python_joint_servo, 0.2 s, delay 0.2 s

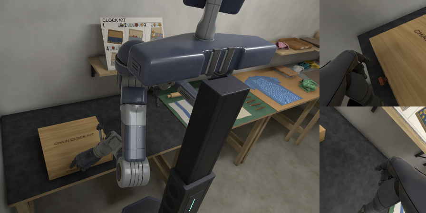R joints -28 -6 4 117 -10 -76 16, 393 -89 260, -1 1 -100, 99 13 -1, 71, tips 15 -12 123, 15 104 124, 6 44 74, -10 40 66, -21 39 60. L joints -24 -39 12 97 -40 -58 132, 240 352 89, 34 0 -94, -1 -100 0, 72, tips 15 12 123, 15 -106 124, 7 -44 74, -10 -40 66, -21 -39 60. Torso joints 796. Base. Camera -476 520 996, 64 -50 -59, -52 -84 15
right.servo_j([-0.481, -0.103, 0.062, 2.046, -0.166, -1.326, 0.287])
right.gripper.move(0.071)
right.move_thumb(0.015, -0.012, 0.123)
right.move_index(0.015, 0.104, 0.124)
right.move_middle(0.006, 0.044, 0.074)
right.move_ring(-0.010, 0.040, 0.066)
right.move_little(-0.021, 0.039, 0.060)
left.servo_j([-0.412, -0.683, 0.207, 1.700, -0.701, -1.009, 2.312])
left.gripper.move(0.072)
left.move_thumb(0.015, 0.012, 0.123)
left.move_index(0.015, -0.106, 0.124)
left.move_middle(0.007, -0.044, 0.074)
left.move_ring(-0.010, -0.040, 0.066)
left.move_little(-0.021, -0.039, 0.060)
torso.move(0.796)
base.move(0.000, 0.000, 0.000)

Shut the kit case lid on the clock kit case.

right.servo_j([-0.481, -0.104, 0.062, 2.046, -0.166, -1.325, 0.287])
right.move_index(0.015, 0.105, 0.124)
left.servo_j([-0.405, -0.792, 0.194, 1.873, -0.668, -1.066, 2.275])
left.move_ring(-0.010, -0.040, 0.065)
left.move_little(-0.021, -0.039, 0.059)
